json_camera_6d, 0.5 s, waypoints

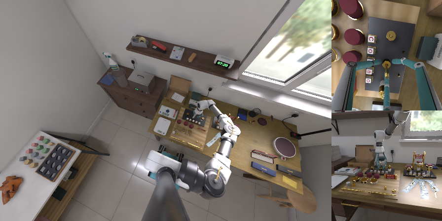R 344 67 1292, 1 41 91, 70 -66 29, 37, tips 0 -25 199, 22 13 200, -21 12 199. Base. Camera 1257, 0 -42 -91
{"arm": {"position": [0.344, 0.067, 1.292], "rotation": [-0.717, -0.631, 0.297, 0.697, -0.657, 0.288], "gripper": 0.037, "thumb": [0.000, -0.025, 0.199], "index": [0.022, 0.013, 0.200], "middle": [-0.021, 0.012, 0.199]}, "base": [0.000, 0.000, 0.000]}

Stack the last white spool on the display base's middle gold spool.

{"arm": {"position": [0.316, 0.045, 1.200], "rotation": [-0.768, -0.580, 0.273, 0.641, -0.702, 0.310], "gripper": 0.037, "thumb": [0.000, -0.024, 0.199], "index": [0.022, 0.013, 0.199], "middle": [-0.022, 0.013, 0.199]}, "base": [0.000, 0.000, 0.000]}
